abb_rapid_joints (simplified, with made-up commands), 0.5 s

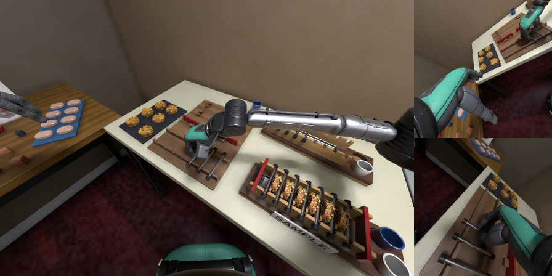R joints 88 41 -91 119 62 -55 30, 426 21 33, 0 -1 -100, 58 82 0, 4, tips 15 37 125, 24 56 126, 6 56 126, -9 40 61, -21 39 55. L joints 70 124 -48 126 125 -60 -20, 346 395 220, 0 -1 -100, -90 43 0, 96, tips 15 12 123, 21 -106 124, 4 -106 125, -13 -107 122, -28 -104 102. Torso joints 233. Base. Camera 144 -2 423, 67 -2 -74, -3 -100 0
T_ROB_R: MoveAbsJ [87.8,40.5,-90.7,119.3,61.8,-54.7,30.4], v10, fine, tool0;
T_ROB_R: g_MoveTo 3.9;
T_ROB_R: Set_thumb [15.0,37.0,124.7];
T_ROB_R: Set_index [24.1,55.7,125.6];
T_ROB_R: Set_middle [6.0,56.1,125.9];
T_ROB_R: Set_ring [-9.5,40.0,60.8];
T_ROB_R: Set_little [-21.3,39.4,55.1];
T_ROB_L: MoveAbsJ [70.0,123.5,-48.3,125.7,124.6,-59.8,-19.6], v10, fine, tool0;
T_ROB_L: g_MoveTo 96.0;
T_ROB_L: Set_thumb [15.1,12.0,123.1];
T_ROB_L: Set_index [21.1,-105.7,124.2];
T_ROB_L: Set_middle [4.0,-106.2,125.3];
T_ROB_L: Set_ring [-12.5,-106.9,121.5];
T_ROB_L: Set_little [-28.1,-104.4,102.2];
Set_torso [233.0];
Set_base [0.0,0.0,0.0];

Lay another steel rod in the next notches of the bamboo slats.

T_ROB_R: MoveAbsJ [92.5,55.1,-86.9,124.8,74.5,-54.9,19.6], v200, fine, tool0;
T_ROB_R: g_MoveTo 0.0;
T_ROB_R: Set_thumb [15.9,43.7,122.5];
T_ROB_R: Set_index [23.2,51.1,124.5];
T_ROB_R: Set_middle [5.8,52.5,124.5];
T_ROB_R: Set_ring [-10.0,40.5,59.8];
T_ROB_R: Set_little [-21.3,40.4,53.4];
T_ROB_L: MoveAbsJ [69.9,123.5,-48.5,125.8,124.5,-59.6,-19.6], v10, fine, tool0;
Set_torso [233.9];
Set_base [0.0,-0.1,0.0];
